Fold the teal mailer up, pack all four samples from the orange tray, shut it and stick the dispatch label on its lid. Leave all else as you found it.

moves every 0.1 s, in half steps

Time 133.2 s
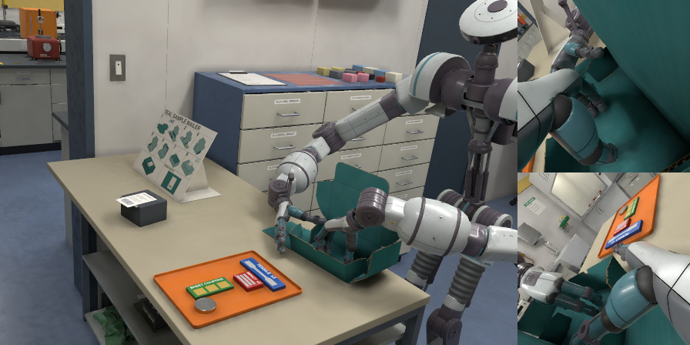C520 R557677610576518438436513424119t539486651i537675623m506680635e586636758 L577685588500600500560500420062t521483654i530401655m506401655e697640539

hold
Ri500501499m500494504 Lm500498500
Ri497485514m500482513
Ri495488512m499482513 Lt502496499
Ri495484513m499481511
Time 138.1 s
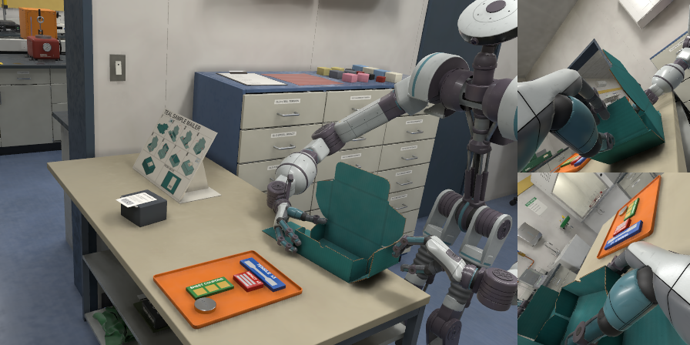C520 R556678609576519438436512424119t545484650i530625655m506635655e587637758 L618666557433556549545583467026t521465653i530419655m506419654e766656562

hold
hold
Ri499506498m500499500
Ri499509497
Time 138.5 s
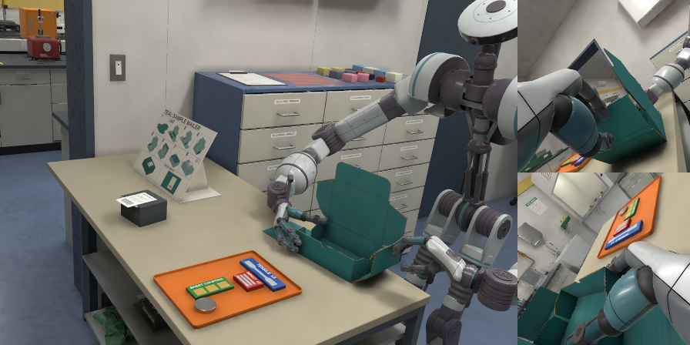C520 R557678609576519438436511424119t545483650i530626655m506631655e587637758 L618666557433556549545583467026t521465653i530419655m506419654e766656562

Ri498509497
Ri499508496
Ri499504498
R502508501498500503500i501502499
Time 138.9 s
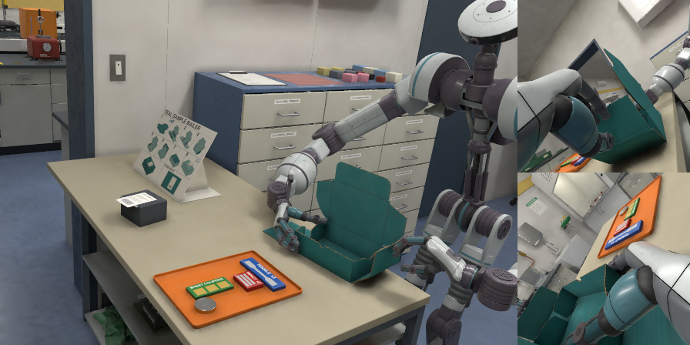C520 R557678609576519438436511424119t545484650i529634652m506630655e587637758 L618666557433556549545583467026t521465653i530419655m506419654e766656562

R503512502493500508500
R503516502489500510500
R504514500490500508500
Ri500501500
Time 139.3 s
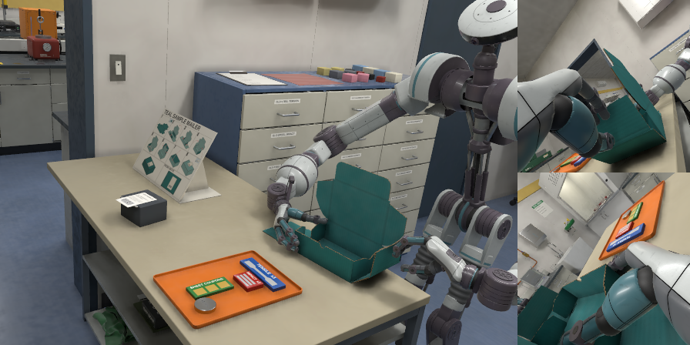C520 R557679609575520437435506424119t551484649i529633652m506630655e589640757 L618666558433556549545583467026t521465653i530419655m506419654e766656562

hold
R503512502t487501502
Rt487500502i501501500
Rt499500500i500503499m500514497
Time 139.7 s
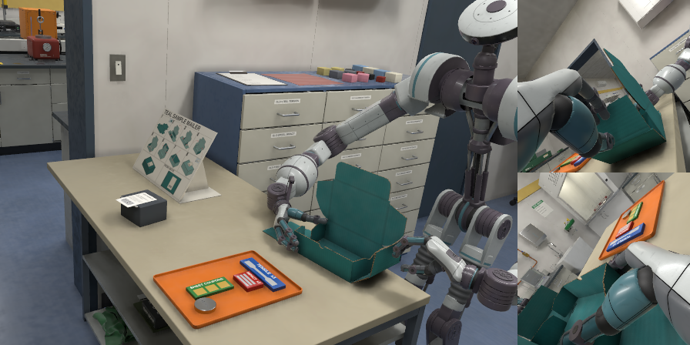C520 R557679609576520438435506424119t551484649i530635652m506631655e589640757 L618666558433556549545583467026t521465653i530419655m506419654e766656562

Ri500504498
R504510500t499500500m500512497
R504506500m500504499
Ri500499501
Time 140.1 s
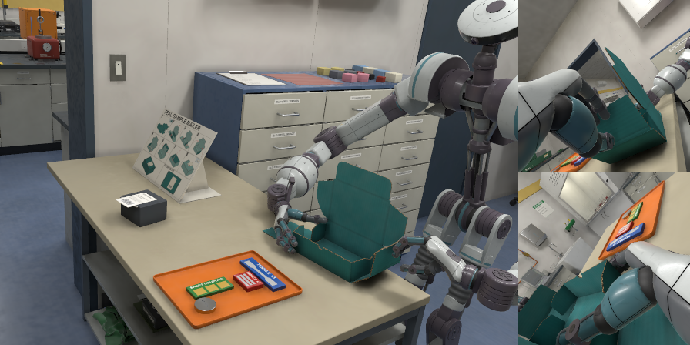C520 R557680609575520437435505424119t557484648i530639650m505645652e589640757 L618666557433556549545583467026t521465653i530419655m506419654e766656562

Ri500494503
Ri500492503
Ri500492503
Ri500492503
